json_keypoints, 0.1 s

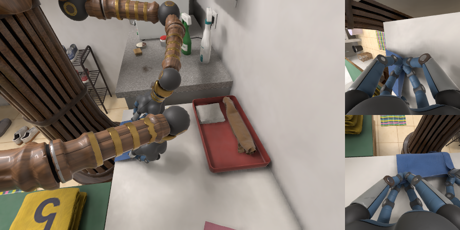R 561 -205 858, -60 -10 -80, 29 90 -33, 0, tips 0 -7 181, 11 1 183, -2 12 182, -12 3 180. L 492 -41 850, -55 -16 -82, 26 90 -35, 5, tips 0 14 174, 12 -1 174, -2 -11 174, -10 3 173. Base. Camera 834 -444 1419, -26 62 -74, 94 33 -5
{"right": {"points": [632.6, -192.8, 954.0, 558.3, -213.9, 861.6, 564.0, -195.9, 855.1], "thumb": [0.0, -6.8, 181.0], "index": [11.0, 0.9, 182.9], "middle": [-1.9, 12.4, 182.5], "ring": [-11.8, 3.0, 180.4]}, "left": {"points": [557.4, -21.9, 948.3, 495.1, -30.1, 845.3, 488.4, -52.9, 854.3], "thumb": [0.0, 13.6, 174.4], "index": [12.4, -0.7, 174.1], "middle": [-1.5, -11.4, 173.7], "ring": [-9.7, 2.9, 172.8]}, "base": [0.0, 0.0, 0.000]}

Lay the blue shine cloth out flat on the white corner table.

{"right": {"points": [647.4, -185.6, 952.0, 571.6, -207.8, 861.1, 577.3, -189.9, 854.2], "thumb": [0.0, 18.2, 165.5], "index": [-25.9, -0.3, 157.0], "middle": [-0.3, -25.1, 155.8], "ring": [21.3, -0.5, 157.6]}, "left": {"points": [572.9, -14.8, 946.7, 508.1, -25.7, 845.8, 503.0, -43.6, 853.0], "thumb": [0.0, 2.7, 167.4], "index": [-5.9, 0.3, 161.4], "middle": [-0.1, 6.2, 161.8], "ring": [5.1, -0.1, 161.9]}}
